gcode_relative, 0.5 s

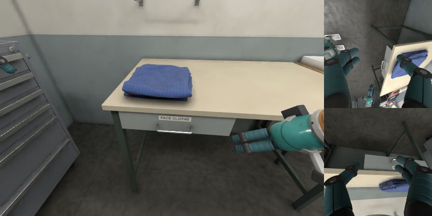R 444 -199 803, 55 16 -82, -27 96 0, 81, tips 0 -50 145, 12 49 147, -12 48 147. L 408 387 950, 34 -21 -91, 94 1 35, 87, tips 0 53 145, 12 -51 146, -12 -52 147. Base. Head 6 34. Camera 196 9 1060, 82 8 -56, 10 -100 0

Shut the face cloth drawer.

T1 G91 G1 X-25.7 Y-22.6 Z30.4 A-0.8 B3.0 C-0.7 S95.4
T1 M100 (thumb) 0.0 -3.0 0.1
T1 M100 (index) 0.0 2.7 0.1
T1 M100 (middle) 0.0 2.6 0.1
T2 G91 G1 X0.0 Y0.0 Z0.0 A0.0 B0.0 C0.0 S100.1
T2 M100 (thumb) 0.0 4.2 -0.4
T2 M100 (index) 0.0 -4.3 -0.3
T2 M100 (middle) 0.0 -4.1 -0.4
